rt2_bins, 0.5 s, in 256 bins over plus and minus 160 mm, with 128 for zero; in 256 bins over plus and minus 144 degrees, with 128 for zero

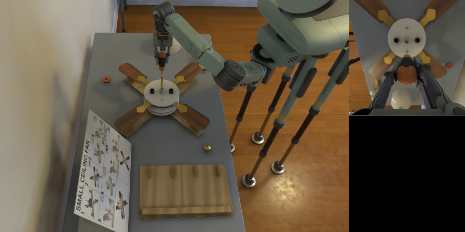R 657 -180 1047, 0 0 -100, 94 -35 0, 31. Base. Camera 1072 823 2042, -27 -54 -79, -92 39 5

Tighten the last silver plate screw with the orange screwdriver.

0 127 129 126 128 128 102 201 128 128 128
